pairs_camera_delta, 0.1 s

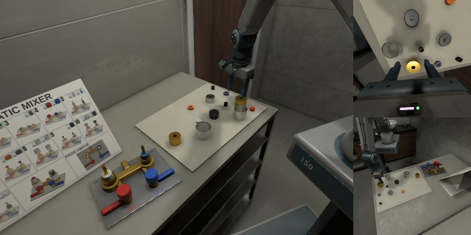R 256 -113 873, 7 78 63, -55 -49 67, 65. Base. Camera 571, -8 -78 -62

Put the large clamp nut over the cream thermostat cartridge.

position x=+27 y=-3 z=+23 rotation rx=-0.5 ry=-4.0 rz=-3.2 | base forward=+0 left=+0 turn_left=+0.0
